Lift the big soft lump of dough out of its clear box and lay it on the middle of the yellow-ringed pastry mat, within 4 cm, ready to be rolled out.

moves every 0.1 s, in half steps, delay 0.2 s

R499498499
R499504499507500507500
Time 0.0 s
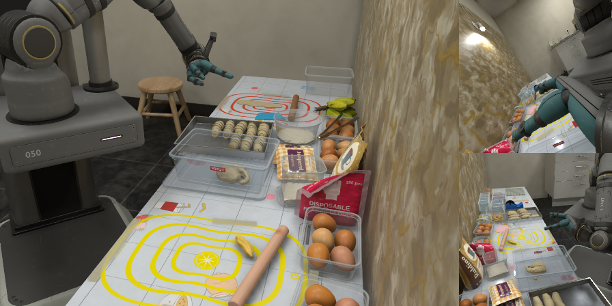C527 R492571491572515432433488427081t513490603i518589604m503590605e439514501

R501514499516498518500
R501522499524498529500e492478491
R501528499529496535500e491474490
R501530499531494537500
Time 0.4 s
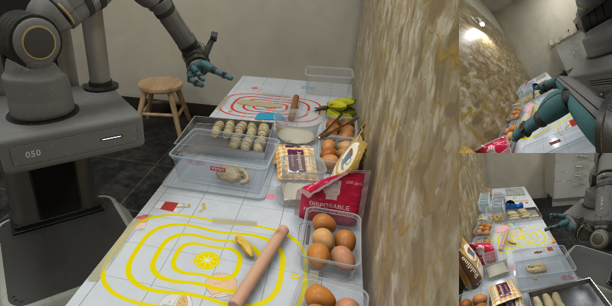C527 R492573491571525434434487426081t513490603i518589604m503590605e439512500

R500534497529492538500
R499540496529490538500
R500546494529488538500
R500554492528486537500
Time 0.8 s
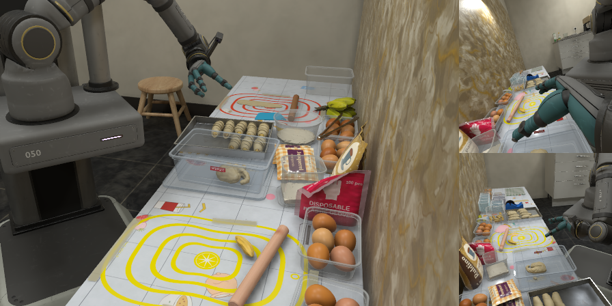C527 R492579491565549442440487421081t513490603i518589604m503590605e439508497

R501564489528482537500
R501576486525476534500
R499588482523470531500
R499588482520470525500
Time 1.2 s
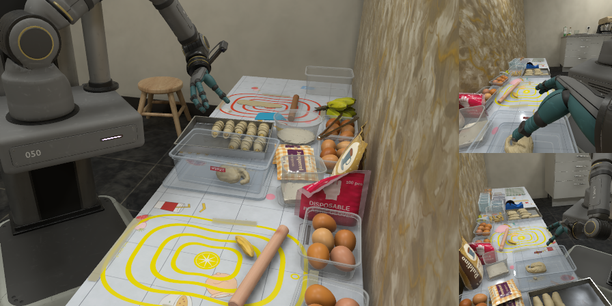C527 R492590490558570457451488414081t513490603i518589604m503590605e441506493

R498578483515472519500
R498556489511480512500
R497532494
hold
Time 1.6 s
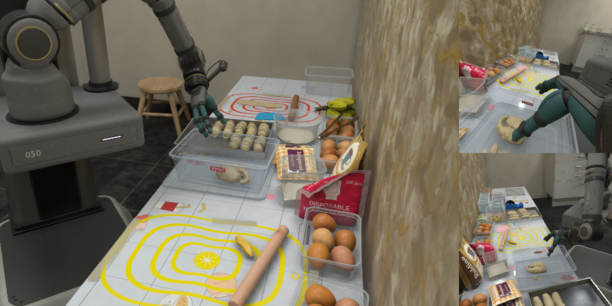C527 R492603489554579471465490407081t513490603i518589604m503590605e443507491

hold
hold
R500498497
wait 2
R500498497
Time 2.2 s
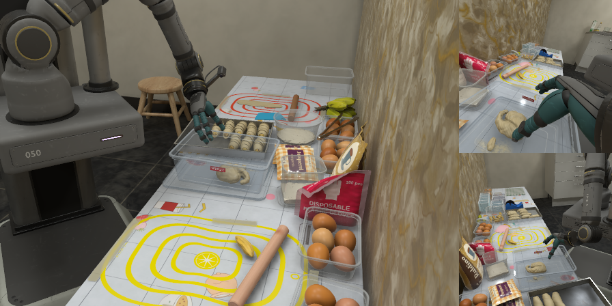C527 R492605488554581475468491406081t513490603i518589604m503590605e444508491

R502496496
hold
R500498497
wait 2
R506516495
R515534492
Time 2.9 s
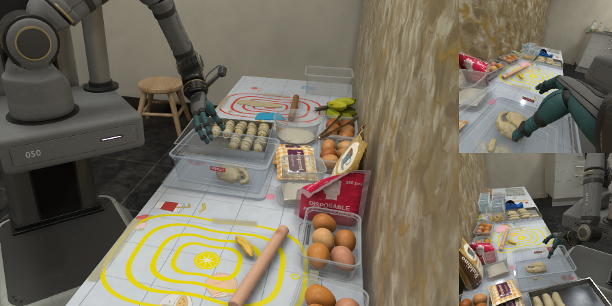C527 R492605488554580475468491406081t513490603i518589604m503590605e444508490

R526560490
R535578488
R536586486
R532584487
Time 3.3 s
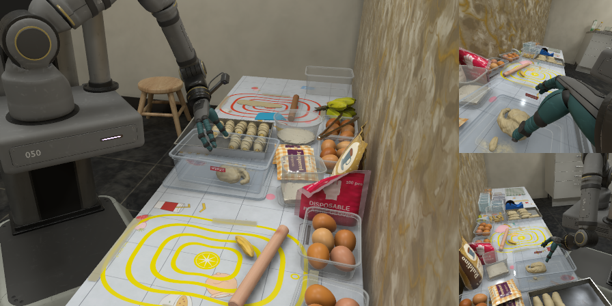C527 R495612487554581474468491406081t513490603i518589604m503590605e446512491

R523572490
R516558494
R509546495500498500500
R504536496
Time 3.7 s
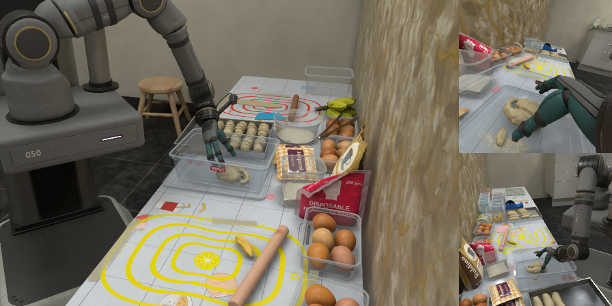C527 R500626485553581474468491406081t513490603i518589604m503590605e451526493

R501524499
hold
hold
hold
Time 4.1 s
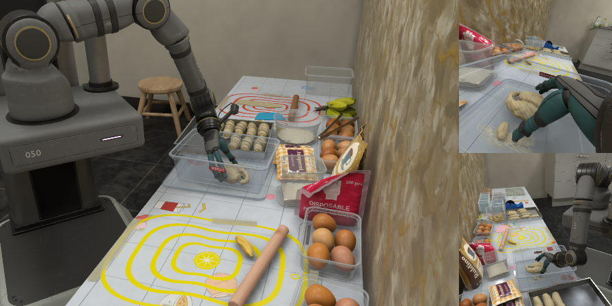C527 R501631485554580474469491405081t513490603i518589604m503590605e452531494

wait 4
R500500500
hold
hold
hold
Rt500502501i500498501m500497500
R499498499t500508501i500492501m500492500
Rt500511501i500489501m500488500
Rt500512500i500488500m500488500
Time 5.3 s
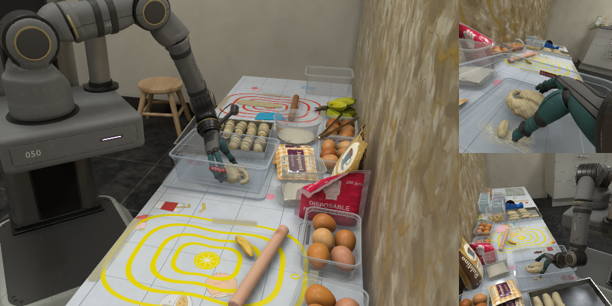C527 R501631485554581475469491405081t513491604i518588605m503588605e452531494

Rt500512500i500489500m500488500
Rt500503500i500498500m500499500
Rt500515500i500491500m500494500
Rt501526497i500483499m500490499
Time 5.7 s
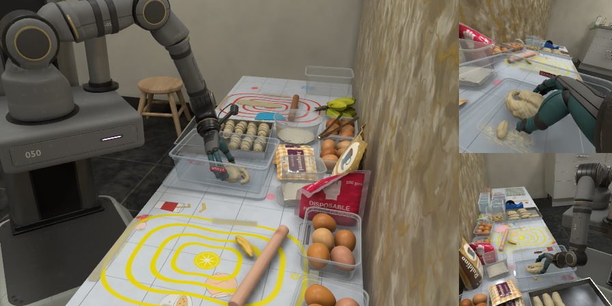C527 R501631485554580475469491405057t513505604i518574605m503575605e452531494

Rt502533493i499477497m500486498
Rt502528492i499480496m500486497
Rt501516495i500486497m500488498
Rt500505499i500492499m500492500
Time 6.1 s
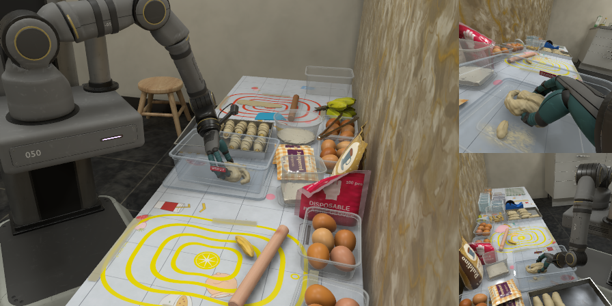C527 R501631485554580475469491405028t514524603i517561605m503567605e452531494

Rt500499501i500496500
Rt499498501i500498500
Rt499498501
R500496500t500498501i500499500m500497500
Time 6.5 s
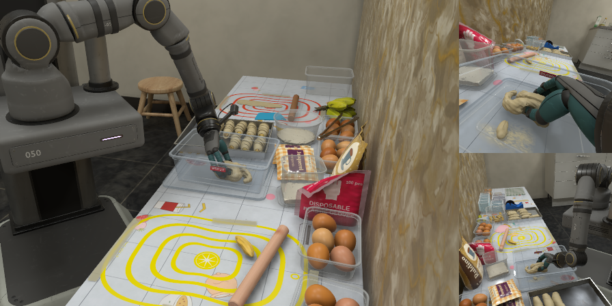C527 R501631485554580474469491405019t514527602i517557605m503561605e452531494

R500482500t500498501i500500501m500498500
R501462499
R501436499501500499500
R500412497m500498500
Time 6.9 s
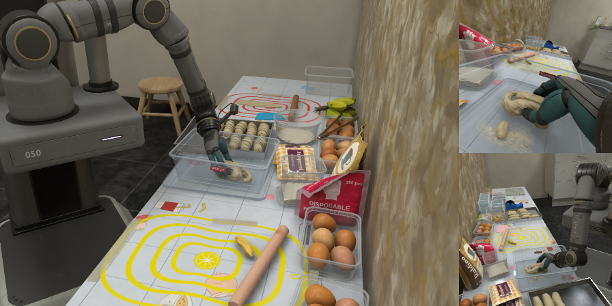C527 R500630485554581475469491405024t513522604i518557605m503560605e452530494

R500390497
R500378494t500501500
R499376487
R495390477
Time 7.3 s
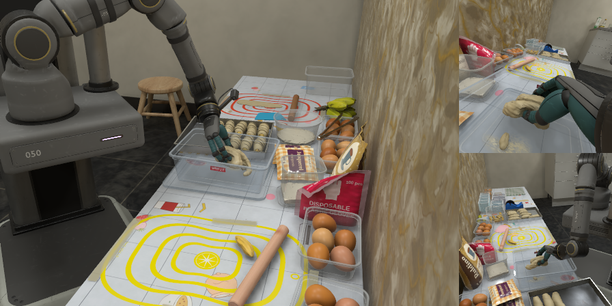C527 R501615485554580475469492405025t513521604i518557606m503560605e449515490

R495420464
R493452460
R494476470
hold
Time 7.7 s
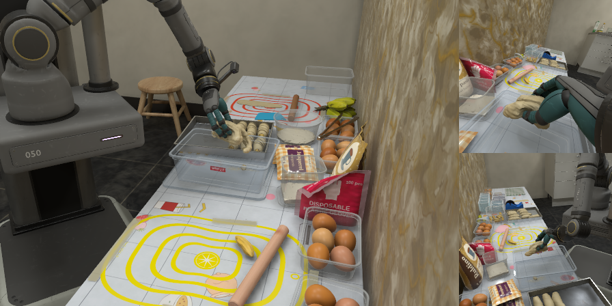C527 R500600482554580476469492405026t513520605i518557606m503559606e445505486

R499496493
hold
hold
R497498476500502500500
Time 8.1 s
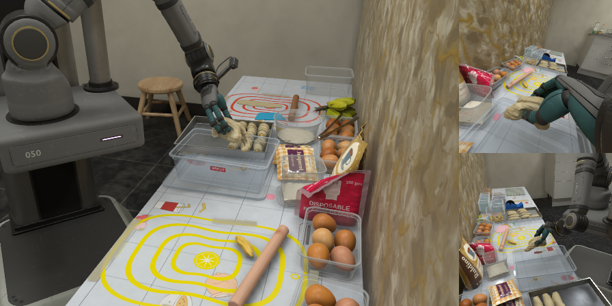C527 R500597479554580475469492405025t513520605i518557606m503559605e444502484

R494498452500504500500
R488498416500506500500
R483500392501506501500m500498500
R479500373501508501500
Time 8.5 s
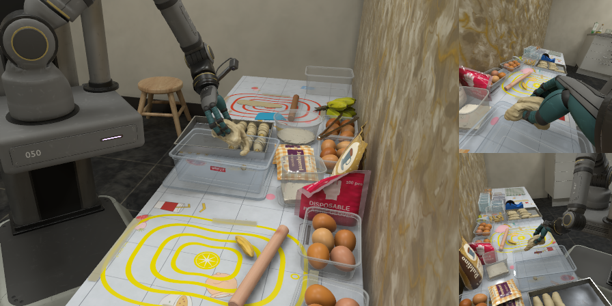C527 R499597473554580474467491406025t513520605i518557606m503559605e444501481

R478498363500510500500
R478500360500510500500
R477502359500510500500
R477508359500512500500
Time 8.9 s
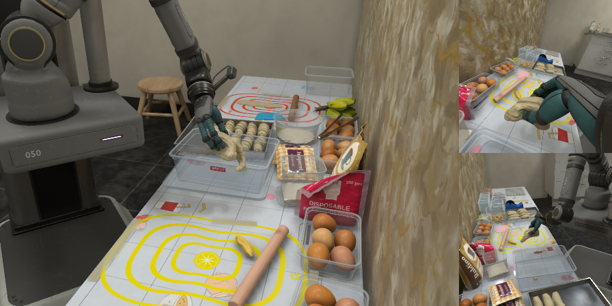C527 R496597451552581472463492407025t513520605i518557606m503559606e442496474

R477516362500512500500
R477532364500512500500e523516469
R479548370500512500500
R480570383500510500500
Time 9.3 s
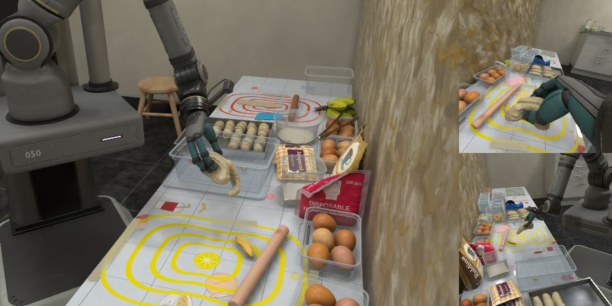C527 R493600429550581469457492410025t513520605i518557606m503559606e444496467

R482588397500510500500
R485602421500508500500
R489606443500508500500
R492594464
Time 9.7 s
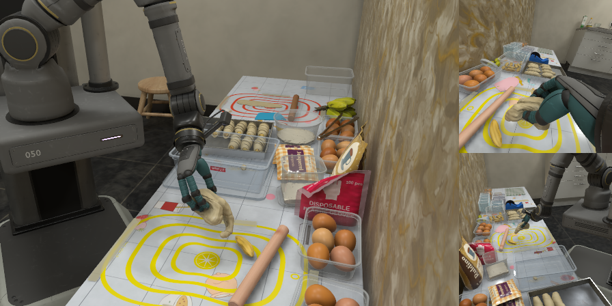C527 R490613411548581466452492413025t513520605i518557606m503559606e453506463

R495578480
R496560490
R499546496
R499530499
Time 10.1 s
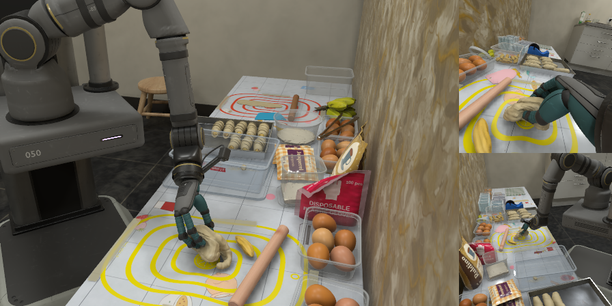C527 R489628406547581465450491414025t513520605i518557606m503559606e460519461

hold
hold
hold
hold
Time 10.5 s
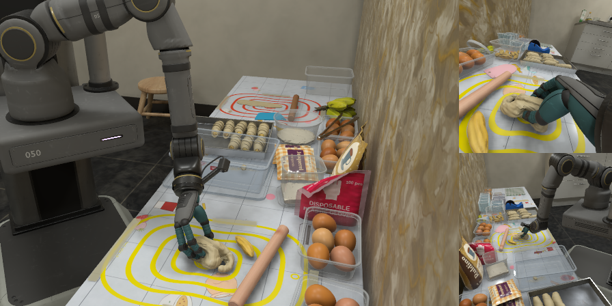C527 R489631406547581465450492414025t513520605i518557606m503559606e461523461

Rt500499500i500502500m500501500
Rt500490501i500511501m500510501
Rt500480500i500521500m500517500
Rt500478499i500522499m500521499
Rt500485499
hold
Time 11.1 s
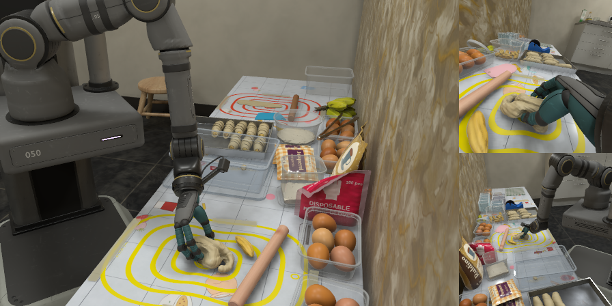C527 R489631406547581465450492414050t513508605i518571607m503570606e461523461

Rt500497500i500502500
hold
R497490500t500495500i500504500m500505500
R494474503t500492499i500507499m500508500
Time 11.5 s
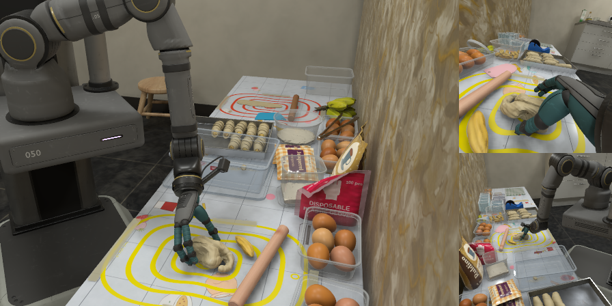C527 R489631406547581465450492414072t513497604i518582605m503581605e461523461

R488448505
R483424510
R472406514
R464396519
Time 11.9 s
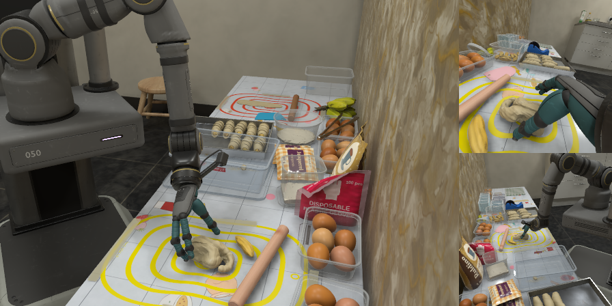C527 R488625407548581465450492414081t512490603i518589604m503589605e458516461

R456396523
R453402526
R456416523
R464434519
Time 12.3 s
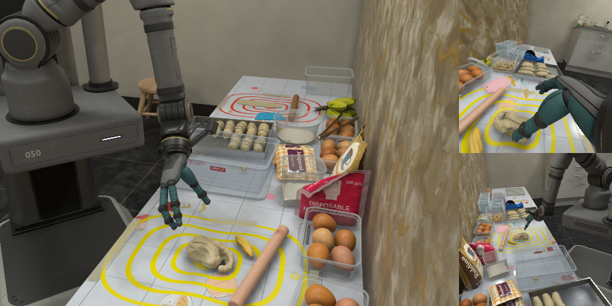C527 R482608411548581465450492414081t512489603i518589604m503589605e448500463

R474456513
hold
hold
hold
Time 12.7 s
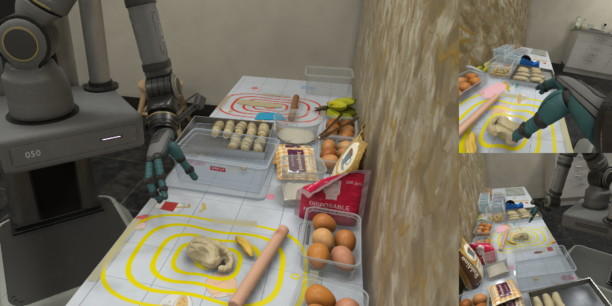C527 R477599414548581465450492414081t512489603i518589604m503589605e440492463

hold
hold
hold
hold
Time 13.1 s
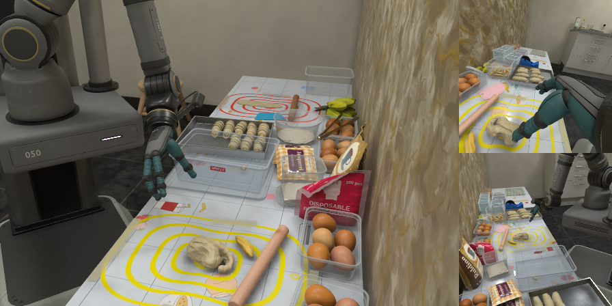C527 R477599414547581465450492414081t512489603i518589604m503589605e440492463

hold
hold
hold
hold
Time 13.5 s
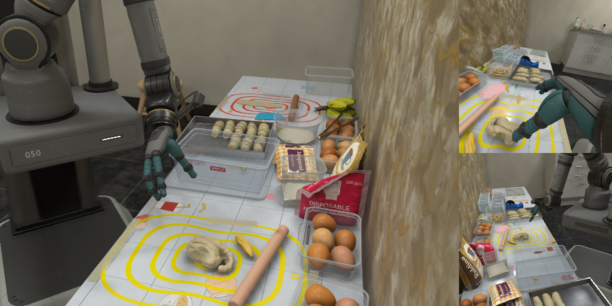C527 R477599414547581465450492414081t512489603i518589604m503589605e440492463

done
